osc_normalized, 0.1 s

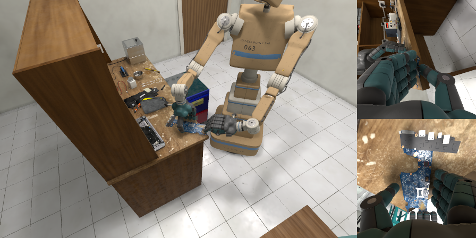R 613 -360 40, 1 9 -100, -100 3 -1, 94, tips 0 -62 180, 43 58 184, 14 58 184, -14 58 184, -43 58 184. L 588 -203 15, -2 -94 -34, 0 34 -94, 1, tips 0 16 180, 43 -10 183, 14 -10 183, -14 -10 183, -43 -10 183. Camera 1354 -89 953, -62 -26 -74, -32 95 -7

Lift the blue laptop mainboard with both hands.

[0.002, -0.022, -0.011, -0.021, 0.000, 0.006, -0.21, 0.000, 0.000, 0.000, 0.000, 0.000, 0.000, 0.000, 0.000, 0.000, 0.000, 0.000, 0.000, 0.000, 0.000, 0.000, -0.001, 0.001, -0.015, 0.000, 0.000, 0.000, 1.00, 0.000, 0.000, 0.000, 0.000, 0.000, 0.000, 0.000, 0.000, 0.000, 0.000, 0.000, 0.000, 0.000, 0.000, 0.000]
